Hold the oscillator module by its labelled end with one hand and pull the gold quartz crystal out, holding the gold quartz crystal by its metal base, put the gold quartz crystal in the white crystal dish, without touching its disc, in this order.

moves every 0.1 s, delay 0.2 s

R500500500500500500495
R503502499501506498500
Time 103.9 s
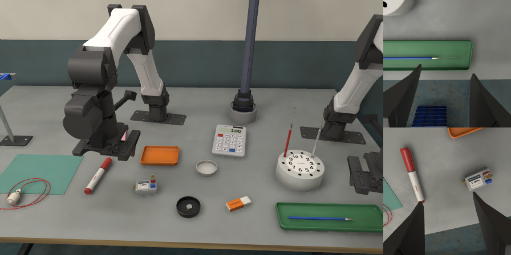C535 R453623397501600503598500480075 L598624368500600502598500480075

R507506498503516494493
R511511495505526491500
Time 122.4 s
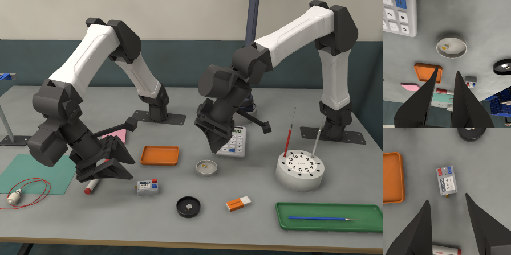C535 R461630389549587502503500400054 L513629412450586507491503400028

hold
hold
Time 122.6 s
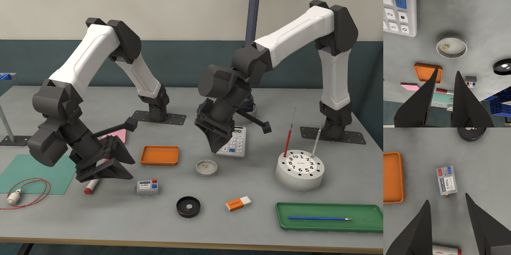C535 R461630389549587502503500400054 L513629412450586507491503400028

hold
hold
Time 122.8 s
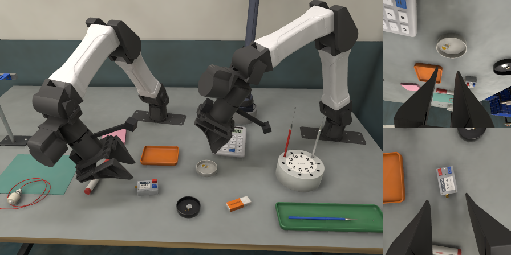C535 R461630389549587502503500400054 L513629412450586507491503400028

done
